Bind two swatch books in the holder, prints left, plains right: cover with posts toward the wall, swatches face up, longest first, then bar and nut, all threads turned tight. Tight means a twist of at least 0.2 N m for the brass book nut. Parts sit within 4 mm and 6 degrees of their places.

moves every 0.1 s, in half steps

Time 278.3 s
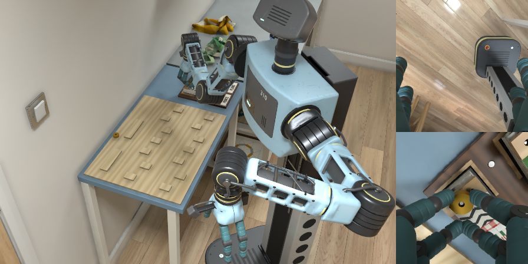C542 R497807672500600501590500543013t519485630i519514630m481505627r481495627e516764599 L517724409500600500466500594112t519566631i519434631m481434631r481566631e590690400

R499498494500536500500
R500498496500524500500
R501500495500514500500
hold
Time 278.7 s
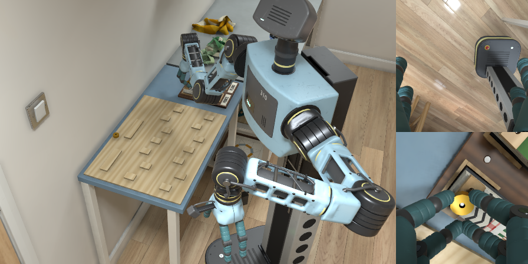C542 R496807672500600501596500528013t519485630i519514630m481505627r481495627e514763598 L517724409500600500466500594112t519566631i519434631m481434631r481566631e590690400

hold
R503500494t499523488i501469479m500474482r500526482
Rt499518491i500482489m500476485r500524485
R503498498500500500500t499516493i500484491m500478487r500522487
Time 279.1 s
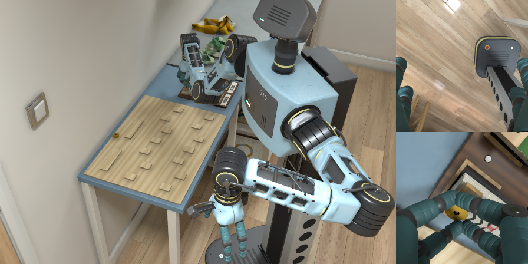C542 R496806672499600502596500527000t519490628i519500624m481505627r481495627e513763597 L517724409501600500466500594112t519566631i519434631m481434631r481566631e590690400

Rm500479487r500521487
Rm500478486r500522486
Rt499517492
Ri500483489
Rt500515493i500486491m500480488r500520488
Rt500504498i500499499m500494496r500506496
Rt500490501i500517504m500512502r500487502
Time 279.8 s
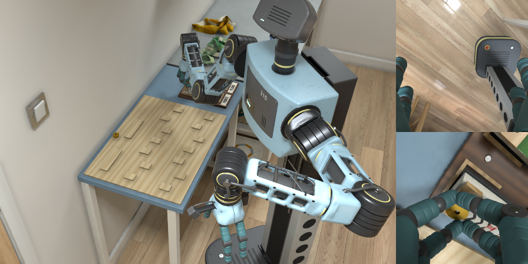C542 R496806672499600502597500526000t519489629i519501625m481506627r481494628e513763597 L517724409500600500466500594112t519566631i519434631m481434631r481566631e590690400

Rt499484503i500525506m500520504r500479504
Rt499484503i500525506
Rt499489502i500521504m500512502r500488502
Rt500497500i500509501
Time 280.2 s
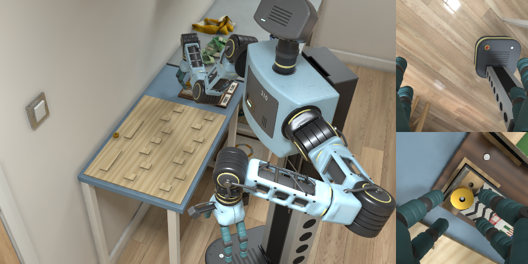C542 R496806671499600501596500526038t518472632i519527631m481524631r481475631e514763597 L517724408500600500466500594112t519566631i519434631m481434631r481566631e590690400

Rt500501499i500501500m500502500
Rt500503499
Ri500497500m500499500r500501500
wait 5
R501500502
R501500502498498501500
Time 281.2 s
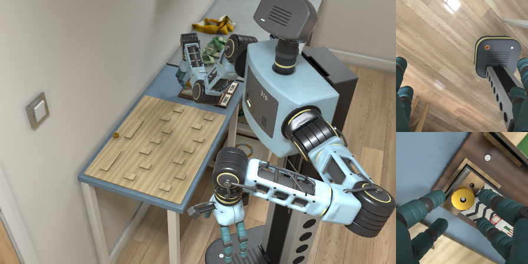C542 R496806672499600502596500527034t518475631i519525631m481524631r481475631e514763597 L517724408500600500466500594112t519566631i519434631m481434631r481566631e590690400

hold
hold
hold
R505502497499490498500t500502500i500496499m500496499r500504499
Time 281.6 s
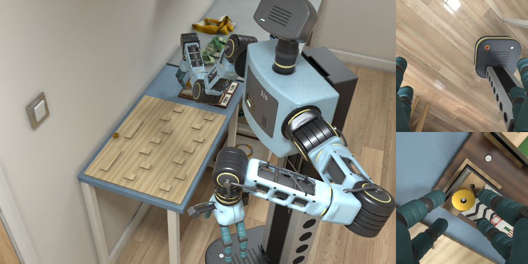C542 R496806672499600501596501528034t518475631i519525631m481524631r481475631e513763598 L517724408500600500466500594112t519566631i519434631m481434631r481566631e590690400

R510504494499482498500t500508498i500486496m500487496r500513496
R512504493499476498500t500504499i500493498m500494498r500507498
R510504494499478498500t500499501i500502501m500503501r500497501
R507502496500484500500i500506502
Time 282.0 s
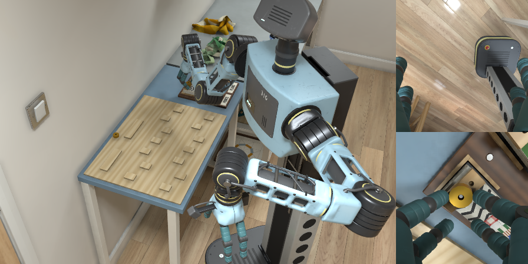C542 R497807671500600500592500539026t518478631i519520630m481519630r481481630e515764598 L517724408500600500466500594112t519566631i519434631m481434631r481566631e590690400

Rt500497501i500506502
Rt500499500i500503501r500498501
Rt500505500i500495500m500496500r500504500
Rr500505500
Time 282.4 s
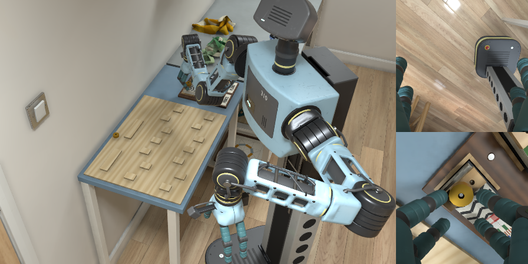C542 R497807670500600501591500542026t518479631i519521631m481521631r481479631e516764597 L517724408500600500466500594112t519566631i519434631m481434631r481566631e590690400

Rt500505500i500494500r500505500
Rt500500499i500494500m500496500r500505500
Ri500499499m500496500r500505500
Ri500500499m500496500
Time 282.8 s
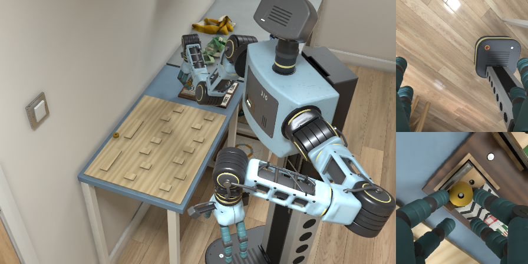C542 R498807670500600501591500541024t518479631i519519632m481516631r481485631e516764597 L517724408500600500466500594112t519566631i519434631m481434631r481566631e590690400

Rt500505499i500491497m500495498r500506498
Rt500515495i500475490m500481491r500520490
Rt500524490i500463480m500469482r500531481
Rt500526487i500461475m500470480r500530479
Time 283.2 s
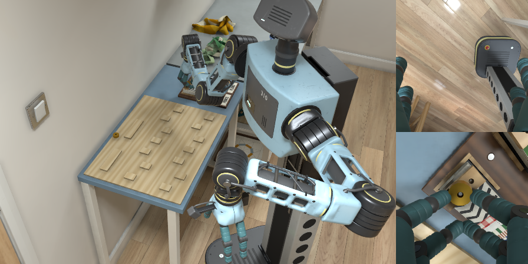C542 R498807670500600500591500541018t518482630i519516631m481506627r481496627e516764597 L517724408500600500466500594112t519566631i519434631m481434631r481566631e590690400

Rt500520491i500469483m500481489r500518489
Rt500516494i500473487m500486493r500514493
Rt500516494i500472486m500485492r500515491
Rt500518492i500469482m500481488r500519488
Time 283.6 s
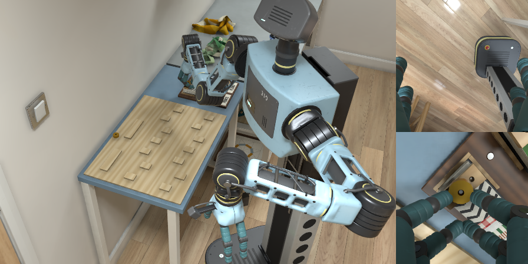C542 R498807670500600501591500541017t518483629i519515631m481506627r481495627e516764597 L517724408500600500466500594112t519566631i519434631m481434631r481566631e590690400

Rt500521490i500465479m500478485r500522485
Rt501523489i500463476m500475483r500525482
hold
R498500501498512501500
R496500500498532501500i500463476
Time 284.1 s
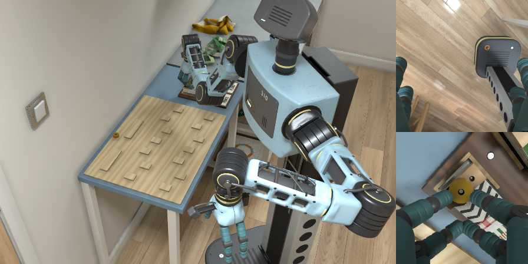C542 R498807670500600500591500540016t519484629i519515631m481506627r481496627e516764597 L517724408500600500466500594112t519566631i519434631m481434631r481566631e590690400

R493500500498552501500
R491500501500564500500
R489500502500568500500
R490502503500568500500
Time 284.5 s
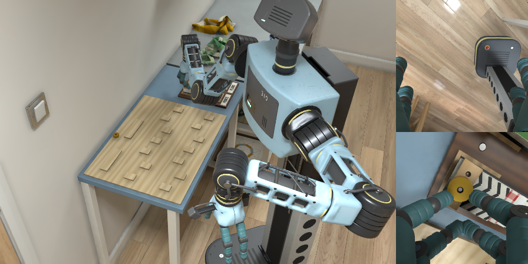C542 R496807669500600500600500509011t518486628i519513630m481506627r481496627e511763596 L517724408500600500466500594112t519566631i519434631m481434631r481566631e590690400

R491502508500568500500t500521490i500464477m500474482r500526482
R490508510499568498500t500513494i500475483m500474483
R488506511499568498500t500509497i500479488m500479488r500521487
R488508511500568500500t501506499i500484492m500484492r500516492
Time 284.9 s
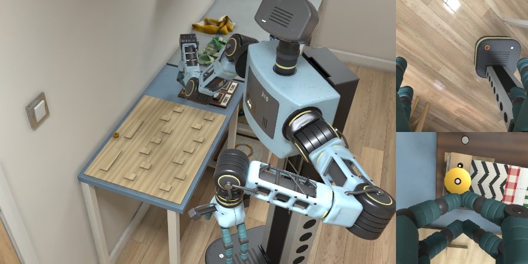C542 R495806669500600500596500471000t517493626i519505627m481506627r481496627e505760595 L518724408500600500466500594112t519566631i519434631m481434631r481566631e590690400

R489508513500568500500t501502500i500489495m500490495r500510495
R492508514498570501500i500487494m500489495r500511495
R493508516498570501500t502502499i500485492m500487493r500513493e481484506
R493510516498570501500t502504499i500484491m500486493r500514492e481484506
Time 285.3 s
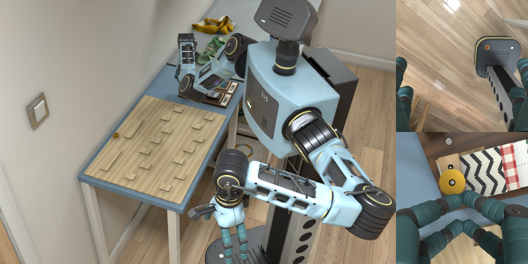C542 R493806670500600500577500436000t516493626i519507629m481506628r481495628e501756596 L517724407500600500466500594112t519566631i519434631m481434631r481566631e590690400

R496510516500560500500t502502500i500486493m500489494r500511494
R500504504500500500500t501493505i500506503m500507504r500491504
Rt502492505i500507502m500507503r500491503
R504506502t503490506i500508503
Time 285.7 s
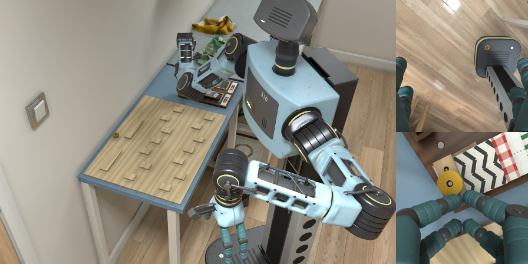C542 R492806670501600500569500427000t516493628i519509630m481510630r481491630e499756595 L517724408500600500466500594112t519566631i519434631m481434631r481566631e590690400

Rt503489505r500496501
Rt503488505i500502501
Rt504487505i500499500
R502508511498510501500t504486504
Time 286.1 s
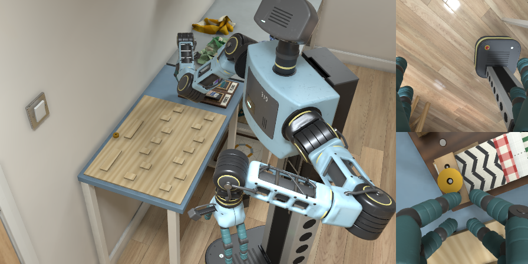C542 R492805670500600500571500429007t517492630i519515632m481513631r481487631e500756595 L517724407500600500466500594112t519566631i519434631m481434631r481566631e590690400

R500510512497524499500t504485504
R501510513497534499500t505484504
R499512514499538498500t505484504
R501512513500532500500t504483504
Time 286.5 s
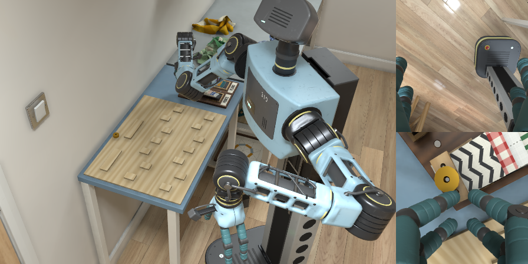C542 R491805670500600499559499419008t519490630i519514632m481513631r481487631e498754596 L517724407500600500466500594112t519566631i519434631m481434631r481566631e590690400

hold
Rt504483504i500499499
Rt504483505
Rt503482505
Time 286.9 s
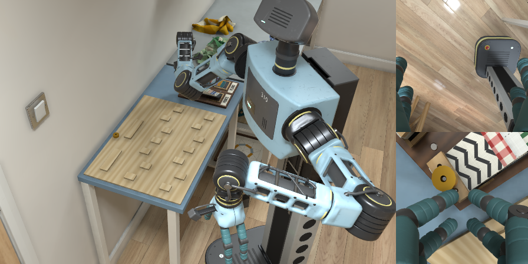C542 R491804670500600500552500415009t519489630i519514631m481513631r481487631e497753596 L517724407500600500466500594112t519566631i519434631m481434631r481566631e590690400

Ri500498499
R504516511499504498500t503481505
R503516514499516498500
R503516517499530498500t502480505
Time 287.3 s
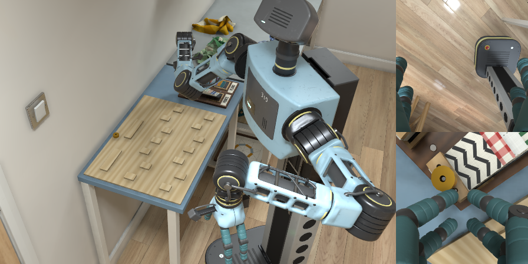C542 R491804671500600500548500412009t519489630i519513631m481513631r481487631e497753596 L517724407500600500466500594112t519566631i519434631m481434631r481566631e590690400

R503514517498538501500i500499500e485482506
R503516517498536501500e478476506
R503516514498526501500t502480505
hold
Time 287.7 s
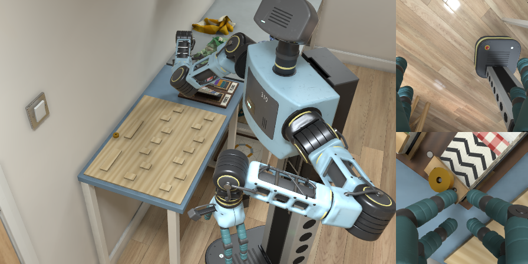C542 R491804672500600500531500405010t519487630i519513631m481513631r481487631e493749597 L517724407500600500466500594112t519566631i519434631m481434631r481566631e590690400

Rt502480505i500501500
Rt502481505
R505520509497500499500
hold
R505520509497506499500
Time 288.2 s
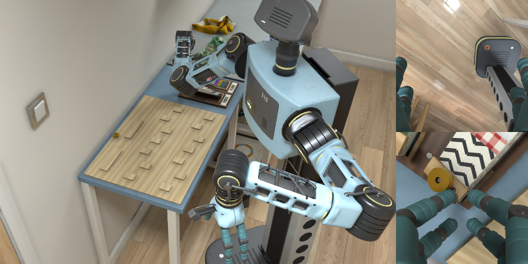C542 R491804672500600501530501405011t519486631i519514631m481513631r481487631e493749597 L517724407500600500466500594112t519566631i519434631m481434631r481566631e590690400

R504520511497516499500t502481505
R505520513496526500500
R505522513497530502500e484478509
R505522513497524502500t503483504e483478507
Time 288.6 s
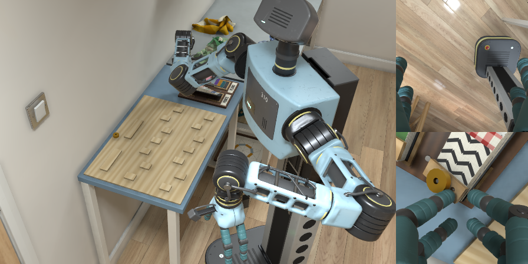C542 R491803672500600501519501402013t518485632i519514631m481513631r481487631e492748597 L517724407500600500466500594112t519566631i519434631m481434631r481566631e590690400

Re487484505
hold
Rt503485503
hold
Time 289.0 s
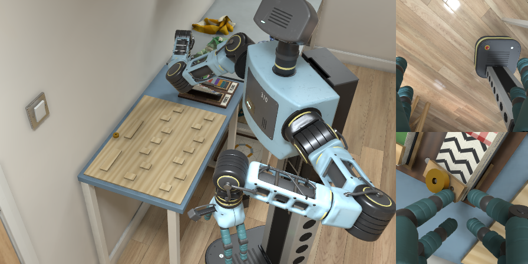C542 R490803673500600501513501401014t518484632i519514631m481513631r481487631e490745598 L517724407500600500466500594112t519566631i519434631m481434631r481566631e590690400

Rt503486503
R501504506500500500500
Rt503487504
Rt503489503
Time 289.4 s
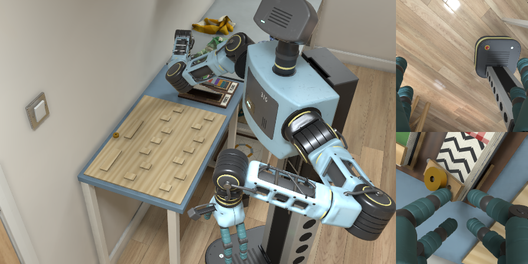C542 R490803673501600502513502401018t520480633i519514631m481513631r481487631e489745597 L517724408500600500466500594112t519566631i519434631m481434631r481566631e590690400

Rt501493502
Rt501496501
Rt501497501
Rt500499500
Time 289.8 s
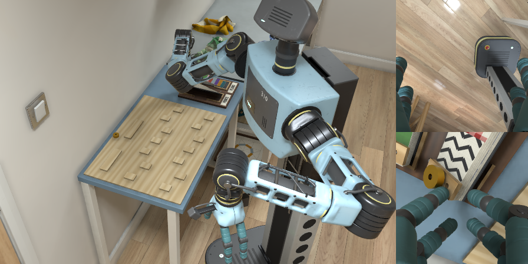C542 R490803673501600502513502401019t521479634i519514631m481513631r481487631e489745596 L517724408500600500466500594112t519566631i519434631m481434631r481566631e590690400

Rt500501500
R502502503500500500500t500501500
Rt499502500
hold
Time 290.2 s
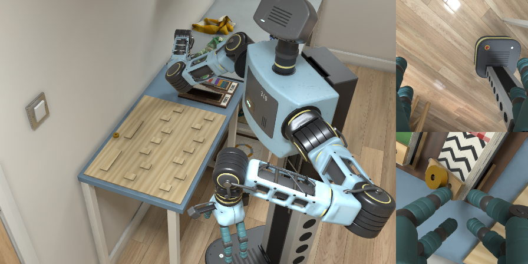C542 R490803674501600503513502401016t520482633i519514631m481513631r481487631e489745596 L517724408500600500466500594112t519566631i519434631m481434631r481566631e590690400

Rt499502499
Rt499502499
Rt499497499i500504500m500505500r500495500
Rt499488499i500511500m500512500r500489500
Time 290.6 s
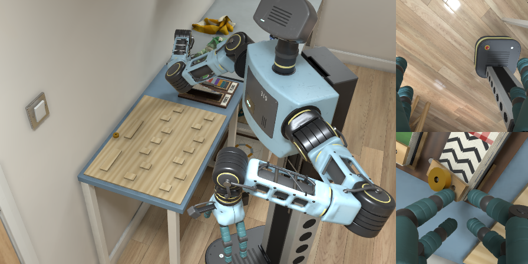C542 R490803674501600502513502401014t519484632i519514631m481514631r481486631e489745596 L517724408500600500466500594112t519566631i519434631m481434631r481566631e590690400

Rt499487499
Rt500489499m500507500r500493500
Rt500495499
Rt501500500
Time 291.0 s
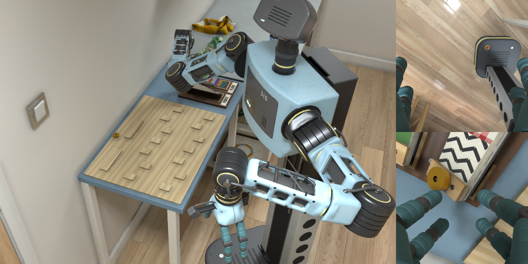C542 R490803674501600502513502401037t518471631i519524631m481524631r481476631e489745596 L517724408500600500466500594112t519566631i519434631m481434631r481566631e590690400

Rt500503500
Rt500504500
Rt500503500
hold
hold
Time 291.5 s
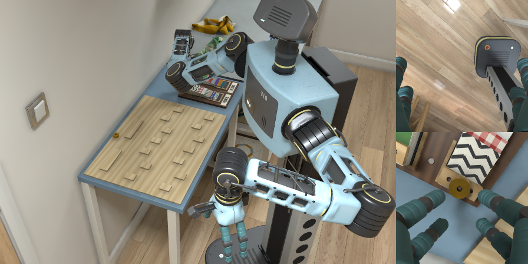C542 R490803674501600502513502401033t519475631i519524631m481524631r481476631e489745596 L517724408500600500466500594112t519566631i519434631m481434631r481566631e590690400

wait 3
R503500501494500501500
hold
R503498501494500501500
hold
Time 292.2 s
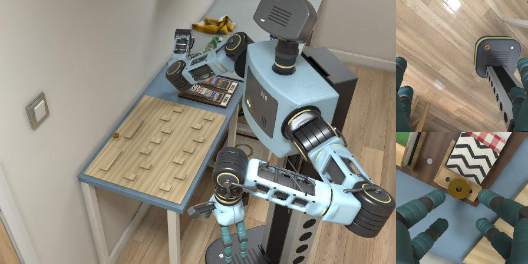C542 R490803674500600500513500401033t519475631i519524631m481524631r481476631e489745598 L517724408500600500466500594112t519566631i519434631m481434631r481566631e590690400

hold
hold
R507512496500476500500t500502500i500499500m500499500r500501500
R511522491501448502500t500505499i500492498m500492498r500508498
